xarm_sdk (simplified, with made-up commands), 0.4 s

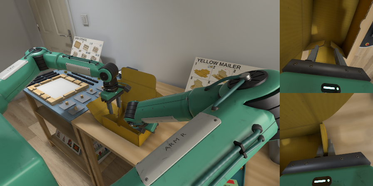R 566 -100 33, 55 0 -84, 0 -100 0, 9. L 541 104 82, 4 -1 -100, -100 -1 -4, 50. Base. Camera 118 -372 562, 68 50 -53, 58 -81 -2
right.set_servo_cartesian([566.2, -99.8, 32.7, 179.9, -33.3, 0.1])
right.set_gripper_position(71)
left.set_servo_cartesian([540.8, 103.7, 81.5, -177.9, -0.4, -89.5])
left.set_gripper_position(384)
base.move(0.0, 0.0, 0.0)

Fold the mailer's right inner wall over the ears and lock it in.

right.set_servo_cartesian([566.5, -99.2, 2.6, 179.8, -32.8, 0.0])
right.set_gripper_position(0)
left.set_servo_cartesian([540.6, 104.3, 74.2, -178.4, -0.3, -89.6])
left.set_gripper_position(390)
base.move(0.0, 0.1, 0.0)
